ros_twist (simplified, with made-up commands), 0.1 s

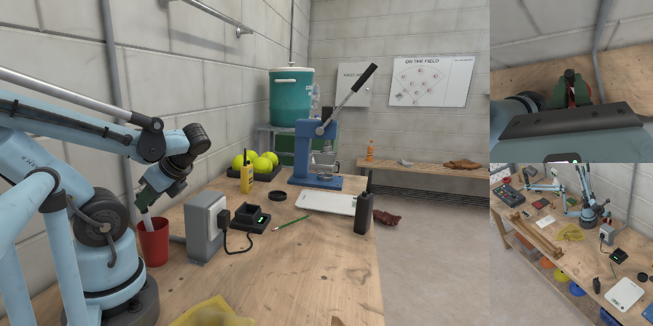R 77 155 158, -47 49 -73, 71 71 2, 17. Camera 66 -458 412, 38 88 -28, 92 -39 0

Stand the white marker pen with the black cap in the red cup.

twist: {linear: {x: 0.003, y: -0.003, z: -0.081}, angular: {x: 0.00, y: 0.00, z: 0.00}}
gripper: {position: 0.000}
